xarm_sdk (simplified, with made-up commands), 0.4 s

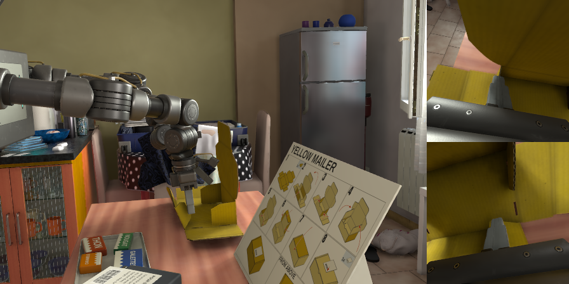R 625 -78 45, 9 1 -100, 8 -100 0, 0. L 692 112 82, 68 2 -73, 3 -100 0, 0. Base. Camera 600 -1280 420, 8 99 -15, 100 -9 -4
right.set_servo_cartesian([624.9, -77.7, 45.0, -179.9, -5.2, 4.4])
right.set_gripper_position(0)
left.set_servo_cartesian([692.4, 112.2, 81.5, 179.9, -43.1, 1.9])
left.set_gripper_position(0)
base.move(0.0, 0.0, 0.0)

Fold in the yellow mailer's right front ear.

right.set_servo_cartesian([636.2, -81.8, 70.9, -180.1, -6.2, 27.9])
right.set_gripper_position(2)
left.set_servo_cartesian([694.6, 114.5, 69.6, 180.3, -42.0, 1.6])
left.set_gripper_position(1)
base.move(-0.2, 0.0, 0.0)
